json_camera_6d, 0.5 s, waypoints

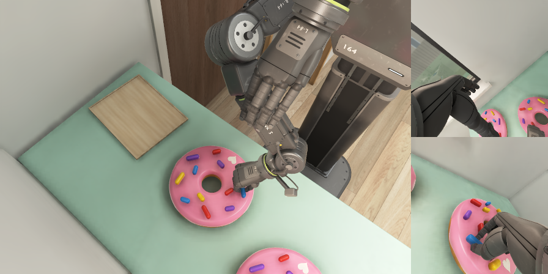R 104 147 860, -1 50 87, -100 8 -6, 2, tips 13 29 104, 13 48 105, 6 38 53, -8 36 47, -18 35 43. L 89 -62 447, 0 49 87, 63 -67 38, 81, tips 13 10 103, 18 -89 104, 3 -90 105, -11 -90 102, -24 -88 86. Base. Camera 1683, 1 -49 -87
{"right": {"position": [0.104, 0.147, 0.860], "rotation": [0.095, 0.864, -0.494, -0.995, 0.077, -0.057], "gripper": 0.002, "thumb": [0.013, 0.029, 0.104], "index": [0.013, 0.048, 0.105], "middle": [0.006, 0.038, 0.053], "ring": [-0.008, 0.036, 0.047], "little": [-0.018, 0.035, 0.043]}, "left": {"position": [0.089, -0.062, 0.447], "rotation": [-0.773, -0.554, 0.308, 0.634, -0.672, 0.382], "gripper": 0.081, "thumb": [0.013, 0.010, 0.103], "index": [0.018, -0.089, 0.104], "middle": [0.003, -0.090, 0.105], "ring": [-0.011, -0.090, 0.102], "little": [-0.024, -0.088, 0.086]}, "base": [0.000, 0.000, 0.000]}

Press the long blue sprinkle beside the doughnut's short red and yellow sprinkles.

{"right": {"position": [0.104, 0.133, 0.844], "rotation": [0.162, 0.859, -0.485, -0.987, 0.137, -0.085], "gripper": 0.005, "thumb": [0.013, 0.027, 0.104], "index": [0.013, 0.051, 0.106], "middle": [0.006, 0.038, 0.053], "ring": [-0.008, 0.035, 0.048], "little": [-0.019, 0.035, 0.043]}, "left": {"position": [0.088, -0.060, 0.447], "rotation": [-0.774, -0.554, 0.308, 0.634, -0.673, 0.382], "gripper": 0.081, "thumb": [0.013, 0.010, 0.103], "index": [0.018, -0.089, 0.104], "middle": [0.003, -0.090, 0.105], "ring": [-0.011, -0.090, 0.102], "little": [-0.024, -0.088, 0.086]}, "base": [0.000, 0.000, 0.000]}
